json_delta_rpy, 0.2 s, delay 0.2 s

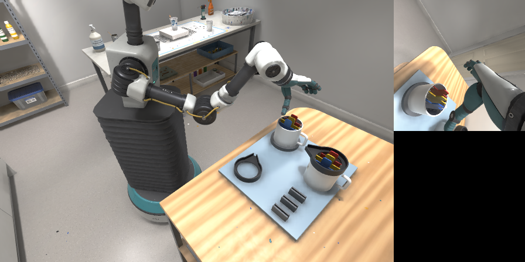R 696 -191 185, 37 -21 -90, 64 76 8, 96, tips 14 -34 109, 21 127 109, 4 127 111, -13 122 110, -33 116 93. Base. Camera 462 -854 647, -16 72 -68, 99 16 -6

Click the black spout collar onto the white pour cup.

{"arm": {"position": {"x": -4.2, "y": -5.5, "z": 4.1}, "rotation": {"roll": -0.2, "pitch": -0.2, "yaw": -2.0}, "thumb": {"thumb_x": -0.2, "thumb_y": 10.0, "thumb_z": 8.2}, "index": {"index_x": -0.2, "index_y": -12.4, "index_z": 10.4}, "middle": {"middle_x": 0.0, "middle_y": -12.5, "middle_z": 10.2}, "ring": {"ring_x": 0.2, "ring_y": -13.5, "ring_z": 10.9}, "little": {"little_x": 1.9, "little_y": -10.1, "little_z": 11.0}}}
